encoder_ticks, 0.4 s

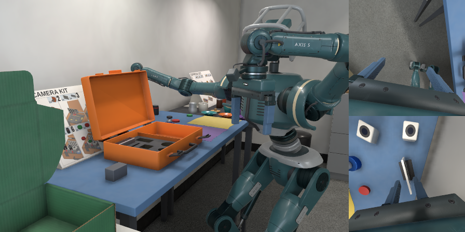R joints 69 75 -37 52 -116 112 -87, 372 -685 106, -1 0 -100, 83 -55 -1, 34. L joints -30 134 38 85 127 -92 21, 461 352 229, 0 0 -100, 0 -100 0, 110. Torso joints 274. Base. Camera 1002 941 417, -46 -86 -21, -88 47 1
2836,2904,1621,2642,729,3324,1057,34,1705,3571,2476,3016,3489,1002,2287,110,274,0,0,2048

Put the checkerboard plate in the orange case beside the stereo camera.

2745,2922,1619,2653,791,3249,1068,34,1705,3570,2476,3016,3489,1002,2287,110,274,0,0,2048
